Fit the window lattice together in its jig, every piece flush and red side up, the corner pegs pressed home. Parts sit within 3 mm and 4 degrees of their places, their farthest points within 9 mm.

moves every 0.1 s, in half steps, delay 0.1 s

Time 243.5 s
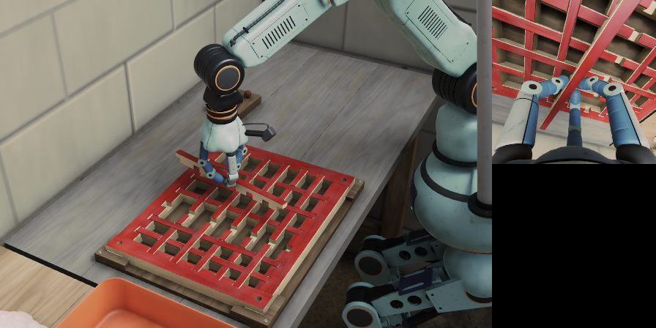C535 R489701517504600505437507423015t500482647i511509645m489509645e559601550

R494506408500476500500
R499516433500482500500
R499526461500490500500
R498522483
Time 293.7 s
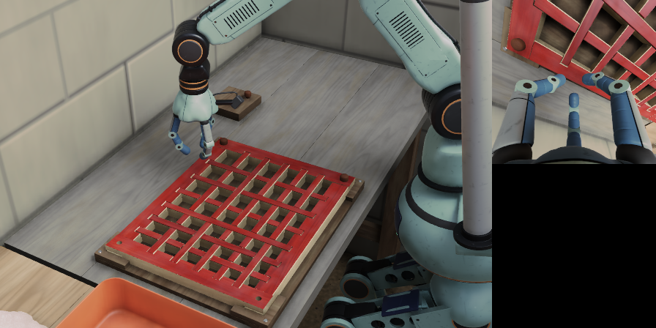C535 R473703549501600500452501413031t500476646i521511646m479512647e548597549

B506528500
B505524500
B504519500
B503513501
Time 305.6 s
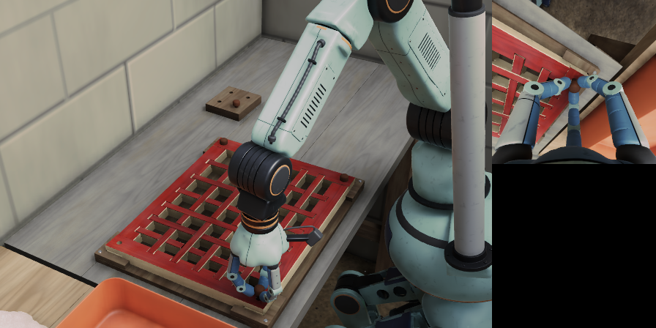C535 R504709450501600501453501412013t500486646i513507646m487507646e550594502

R500508500
R500508500
hold
hold
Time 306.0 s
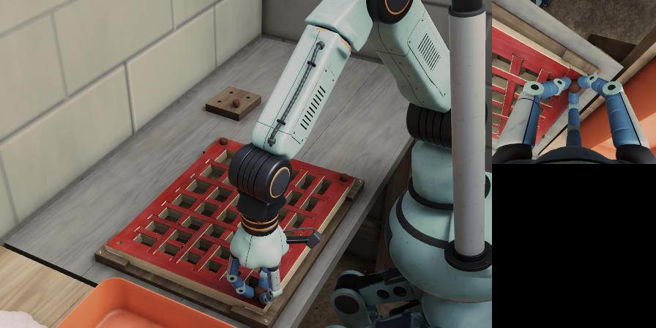C535 R504710450501600501453501412013t500486646i513507646m487507646e549594502

R500500500
hold
hold
hold
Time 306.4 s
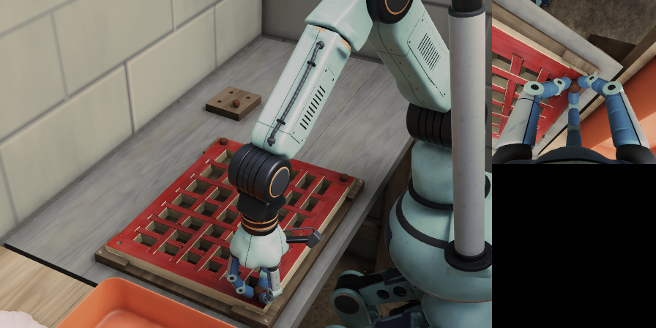C535 R504710450501600501453501412013t500486646i513507646m487507646e550594502

R500500500
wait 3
Rt501512494i484491491m514491492
Rt500505497i493496496m507496496
Rt500499500i501500500m499500500
Rt500497500i502501500m498501500
Rt500496500i503502500m497502500
hold
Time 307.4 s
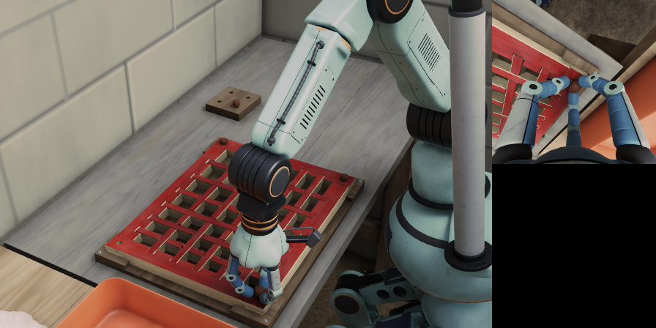C535 R504709450501600501453501412018t500483646i515508646m485508646e550594502

Rm498501500
Rt500498500i502501500m498502500
Ri501501500
R500498500t500498501i501501501
R500494500m499501501
R502488501
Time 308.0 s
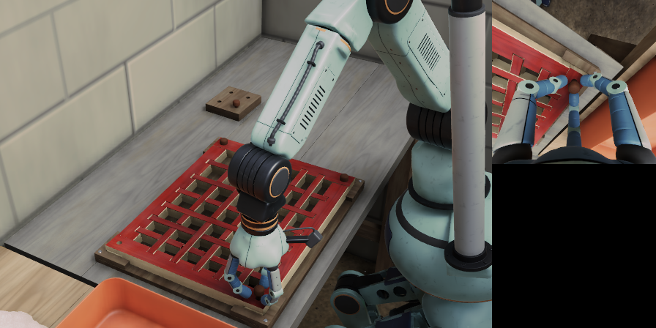C535 R504710450501600501453501412025t500480646i518510646m482510646e550594502

R502480501t500502500i498499500m501499500
R500478500t500505500i495498500m505497500
R500482500i495498500
R500490500t500505500i495497500m505497500
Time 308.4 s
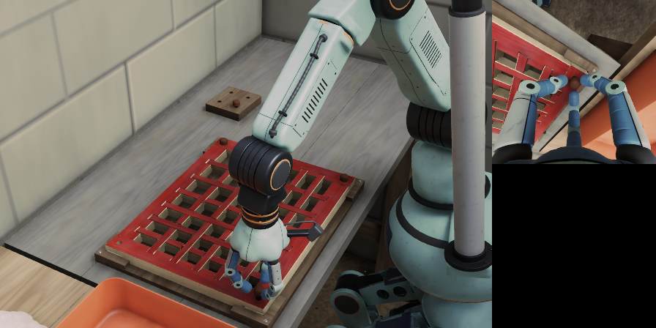C535 R504706450501600501453501412023t500481646i517509647m483510647e551593503

Rt500505500i495497500m505497500
Rt500505500i495497500m505497500
Rt500505500i495497500m505497500
Rt500505500i495497499m505497499
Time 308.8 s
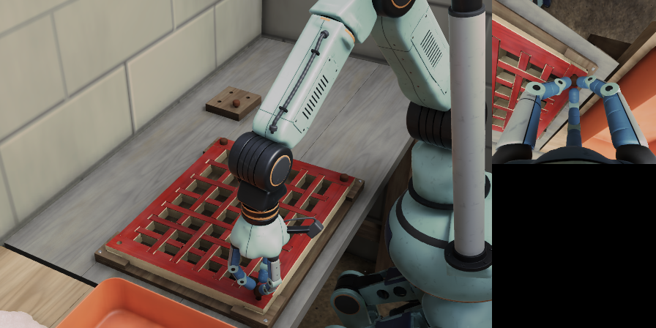C535 R504705450501600501453501412010t500487647i511506647m489506647e551593503

Rt500505500i495497499m505497499
R500502500t500505500i495497500m505497500
R500504500t500501499i497499499m502499499
R500506500t500503498i495497497m504498497
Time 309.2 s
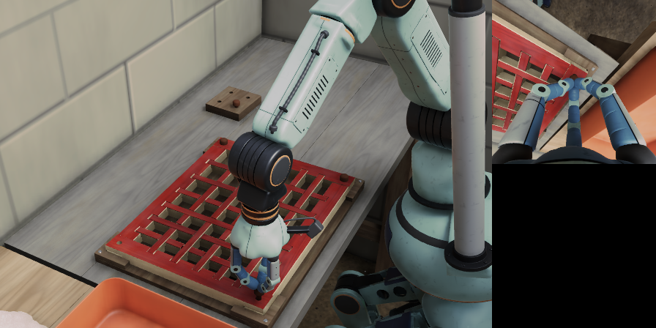C535 R504705450501600501453501412000t500492647i507504647m493504647e551593503

R500508500
R500510500m505498497
R500514500i496498497
R500516500t500504498i494497497m506497497
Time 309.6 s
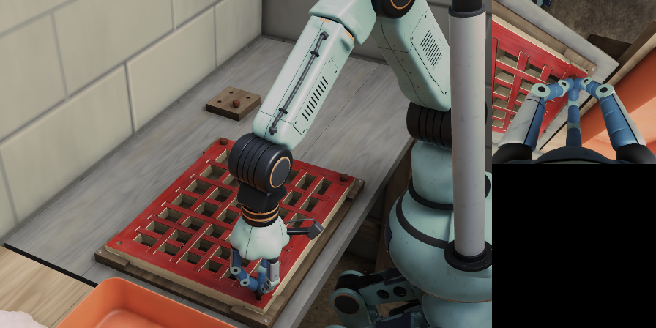C535 R504705450501600501453501412000t500492647i507503647m493503647e551593503

R500518500t500505497i493496496m507497496
R502516501
R501516503
R501520503
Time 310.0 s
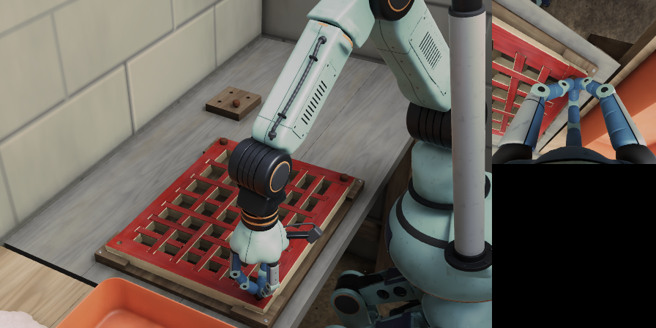C535 R504707450501600501453501412000t500492646i507503647m493504646e550593502

R501524503
R501526503
R501530503
R501532503
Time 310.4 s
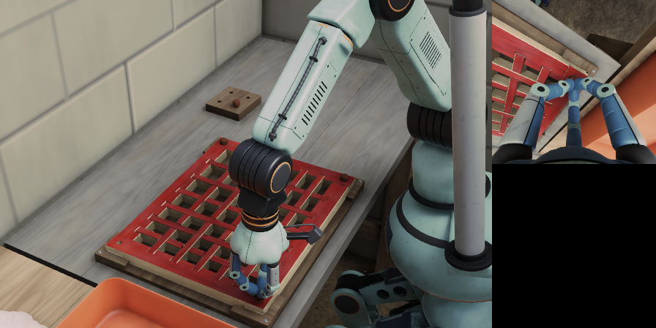C535 R504708450500600500453501412000t500493646i507504646m493504646e550594502

hold
hold
R501514503
R503506504i493495496
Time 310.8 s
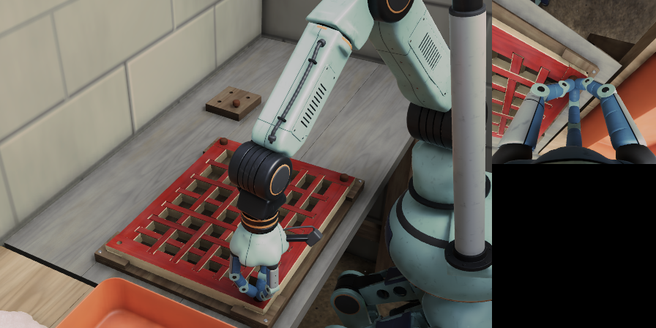C535 R504709450500600500453501412000t500493645i507505647m493505646e550594502

R503496504t500499500i498498498m502498498
R502486505t500490501i507503500m494503500
R500476521t500484501i513507500m487507500
R496470539i513507501
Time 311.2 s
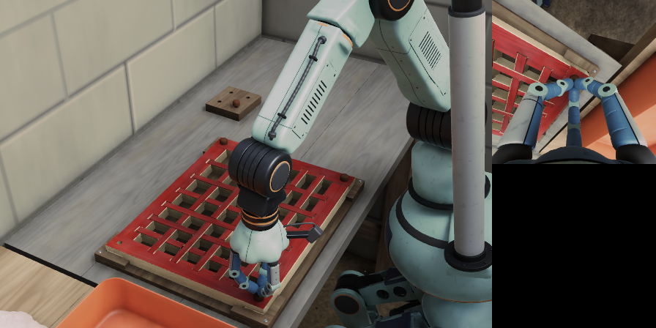C535 R504707451501600501453501412007t500488646i509505646m491505646e551593503

R494478568m491505501
R495490591
R494498604t500499500i501501500
R492500608
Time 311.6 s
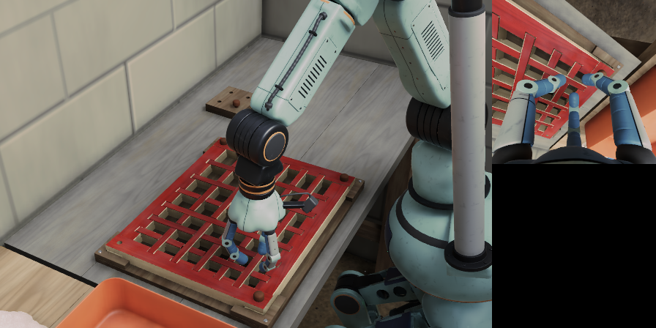C535 R503703464501600501453501412030t500477646i520511647m480511646e555589512

R492500608
R494498609
R492498608
R492500608502500501500
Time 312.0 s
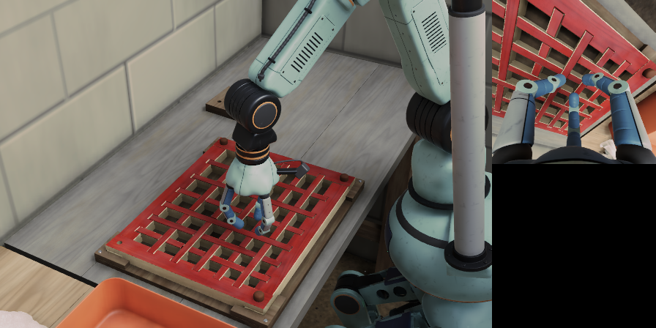C535 R502703491501600500453501412031t500477646i520511647m480512647e560585522

R492500608
R494498609
R492498608
R492500608
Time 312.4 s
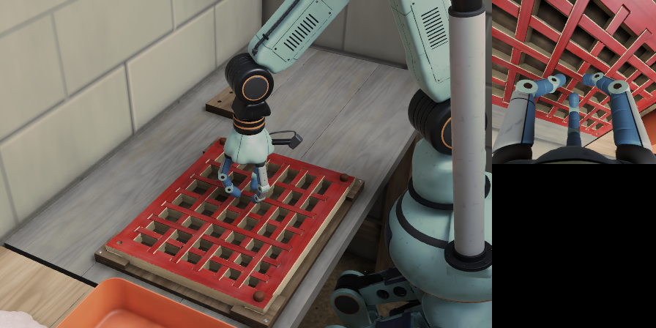C535 R501702514501600500453500412031t500477646i520511647m480512647e564583530

R492500608
R492498608
R491498610
R492500608
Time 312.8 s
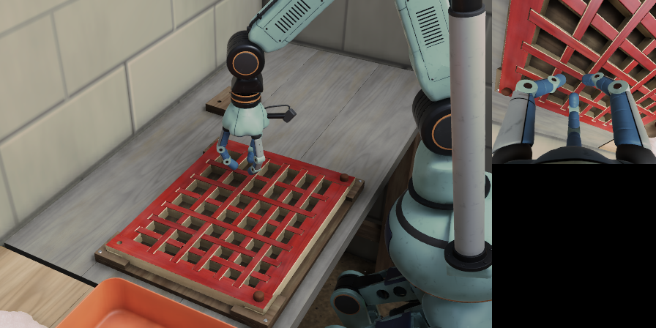C535 R500702538501600500453500412031t500477646i520511647m480512647e565582534

R492500608
R491498610
R492498608
R492500608
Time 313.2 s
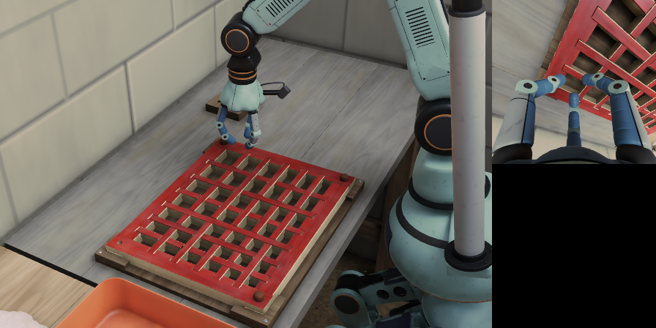C535 R498702561501600499453500412031t500477646i520511647m480512647e563584539

R491500610
R492500608
R492500608
R492498608
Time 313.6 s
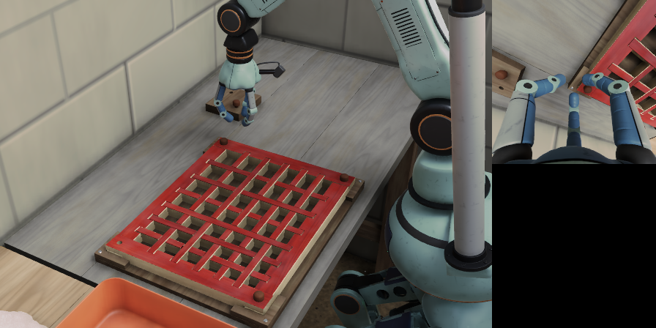C535 R497702585501600499452500412031t500477646i520511647m480512647e558588547

R494498609
R493500606
R494502600
R493504590
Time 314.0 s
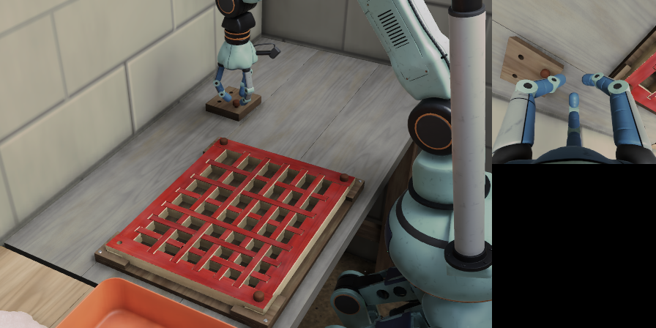C535 R496701608501600499452500412031t500477646i520511647m480512647e553594557

R495512566
R498518540
R498518520
R499512506
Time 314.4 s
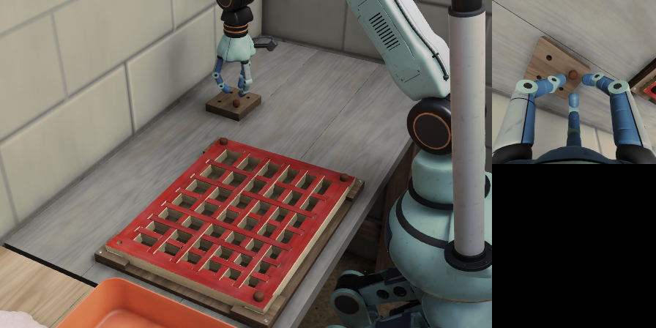C535 R495704621501600499452500412031t500477646i520511647m480512647e549600566

R500508500
hold
hold
hold
R501514498
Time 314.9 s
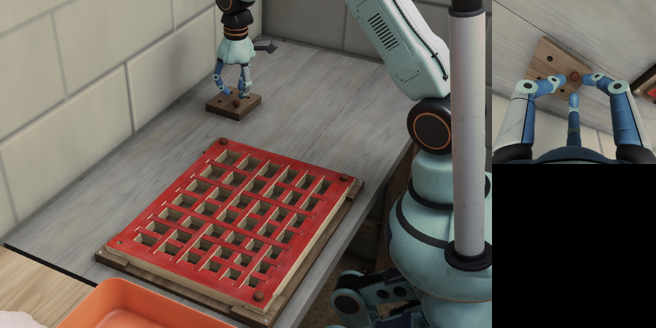C535 R495706621501600500452500412031t500477646i520511647m480512647e548601567

R501526498
R499530497
R499528497
R500524500
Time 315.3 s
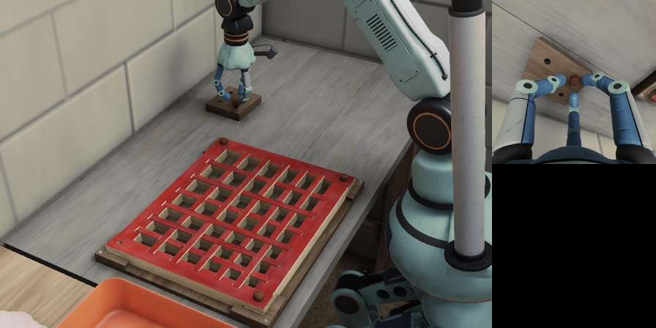C535 R495710621501600500452500412031t500477646i520511647m480512647e547602568

R500520500
R500510500
hold
R500500500
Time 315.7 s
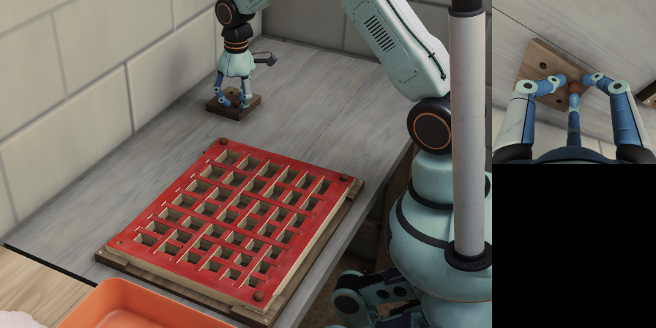C535 R495714621501600500452500412031t500477646i520511647m480512647e546604569

hold
Rt500506500i495497500m505497500
Rt500512500i490494500m510494500
Rt500507500i494497500m506497500
Rt500505498i493496497m507496497
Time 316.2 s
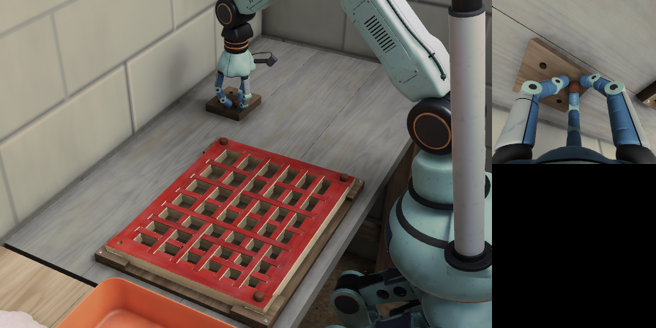C535 R495714621501600500452500412021t500482647i516509647m483509647e546604569

Rt500509495i487493492m513492492
Rt500515492i481489488m519489488
Rt500514493
hold
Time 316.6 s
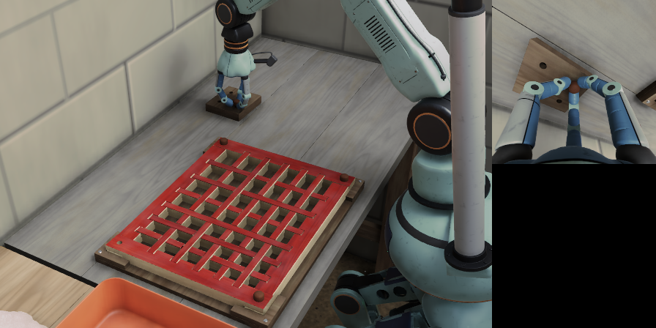C535 R495714621501600500452500412013t500486646i512507646m487507646e546604569

hold
R500494500
R500486500
R500478500
R500472500
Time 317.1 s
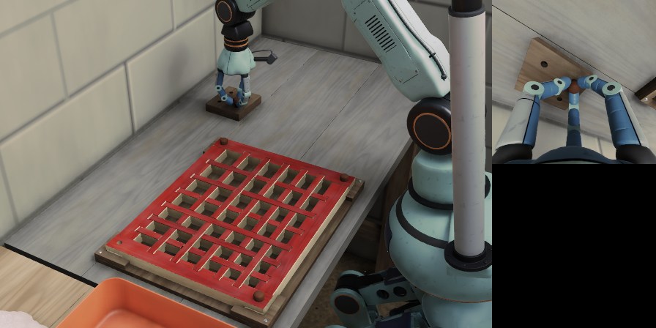C535 R495712621501600500452500412013t500486646i512507646m487507646e547603568

R500458500
R498444492
R485442462
R472454432
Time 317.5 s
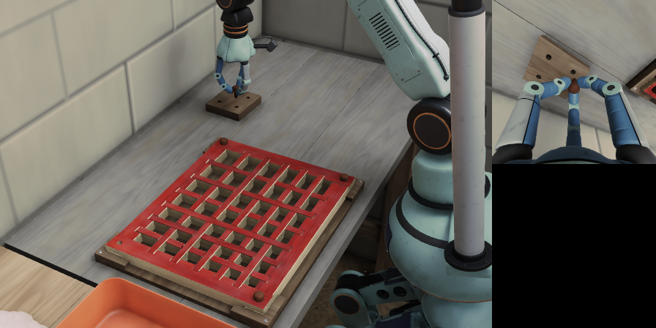C535 R495702619501600500452500412013t500486646i512507646m487507646e549600566

R461474410
R459492401
R457500396
R456500395
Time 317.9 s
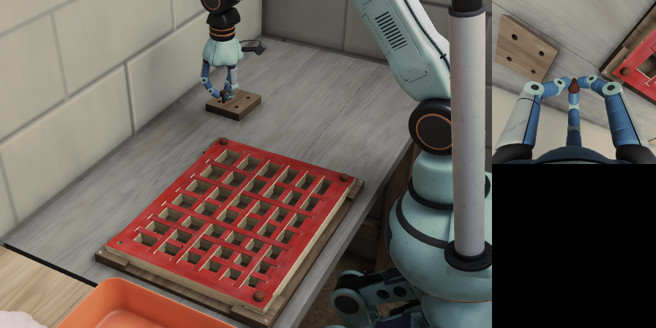C535 R486697600501600501452501412013t500486646i512507646m487507646e550595556

R456500398
R456500398
R457500396
R457500396
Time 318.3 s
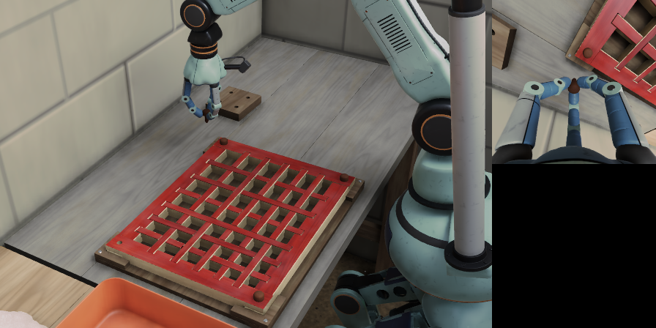C535 R477697577501600501452501412013t500486646i512507646m487507646e548594548

R457500396i483491490
R456500398
R456500398
R456500398
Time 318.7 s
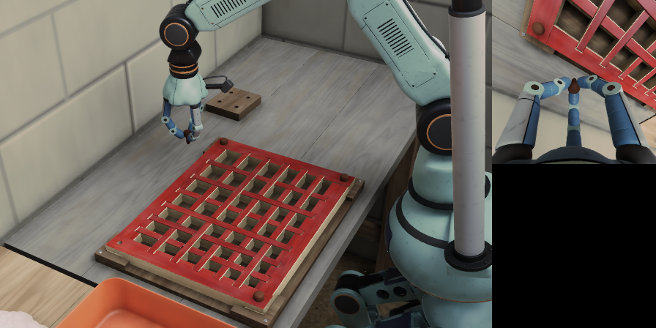C535 R468697558501600501452501412013t500486646i512507646m487507646e544595541

R458502399
R457500396
R457500396
R456500398
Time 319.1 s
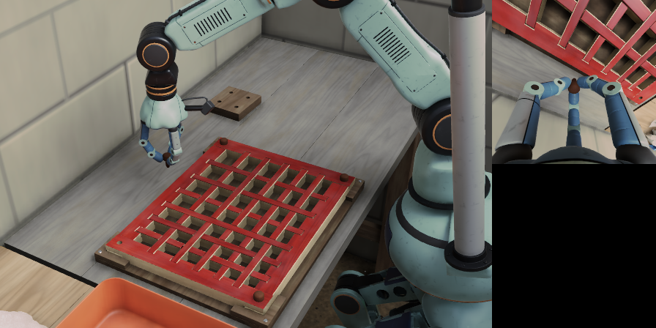C535 R457697532501600501452502412013t500486646i512507646m487507646e537599534

R456500398
R457500396
R459500397
R458500399
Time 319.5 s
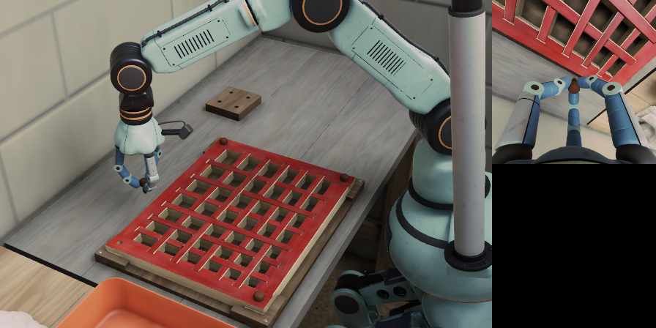C535 R449697513501600501452502412013t500486646i512507646m487507646e530606525

R460504404
R463510415
R473520441
R486528467
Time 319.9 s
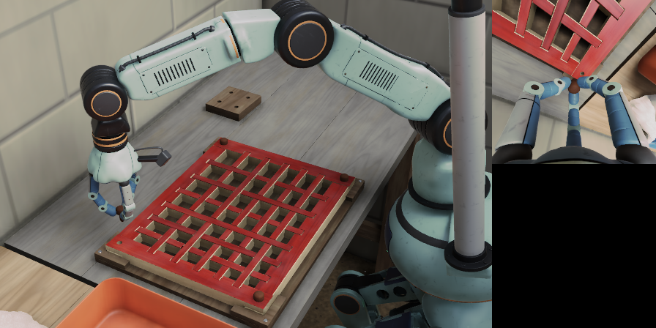C535 R439699491501600501452502412013t500486646i512507646m487507646e522618514

R494524485
R499516497
R500508500
R500504500
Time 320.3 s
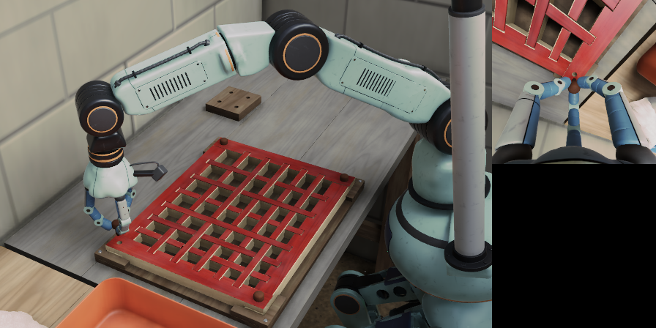C535 R438703488501600501452501412013t500486646i512507646m487507646e519623511

hold
hold
Ri484490491m518489489
hold
hold
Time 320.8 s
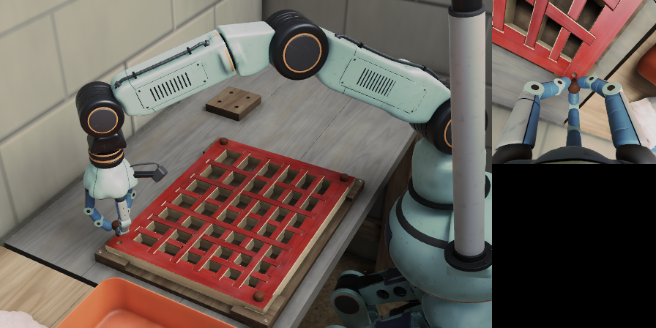C535 R438704488501600501452501412013t500486646i512507646m487507646e519623511

R500504500
R500510500
R500512500
R500512500
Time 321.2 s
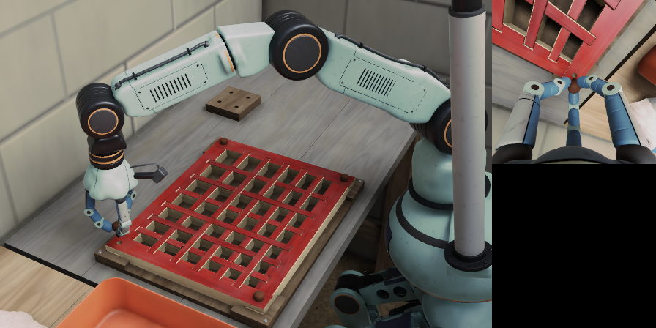C535 R438705488501600501452501412013t500486646i513507646m487507646e519623511

R500512500
R500512500
R500510500
R500510500
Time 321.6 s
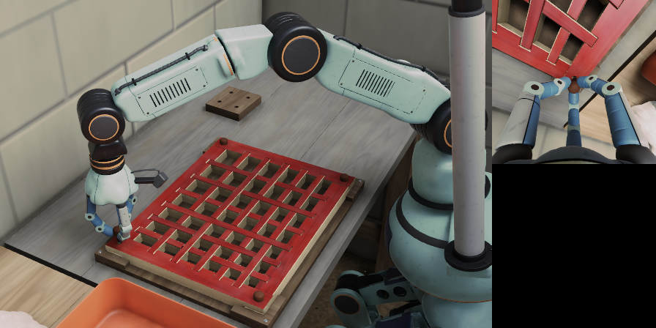C535 R438707488501600501452501412013t500486646i513507646m487507646e519624511

R500510500
R500510500
R500510500
R500508500
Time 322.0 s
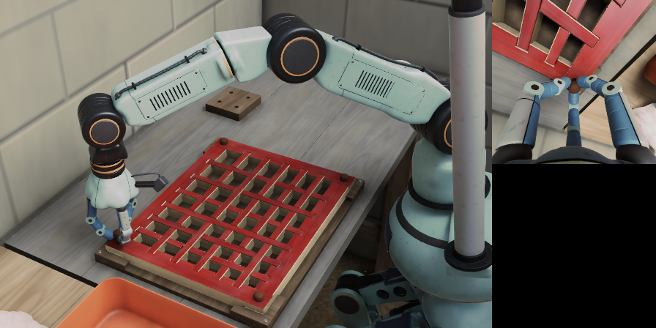C535 R438709488501600501452501412013t500486646i513507646m487507646e518624511

R500506500
R500506500
hold
hold
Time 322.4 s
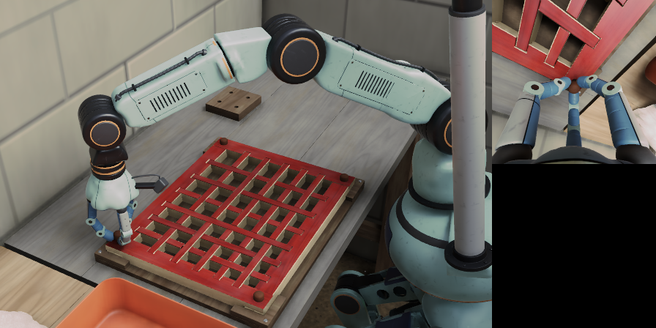C535 R438710488501600501452501412013t500486646i513507646m487507646e518624511

R500500500
hold
hold
hold
Rt500512493i485492491m515490490
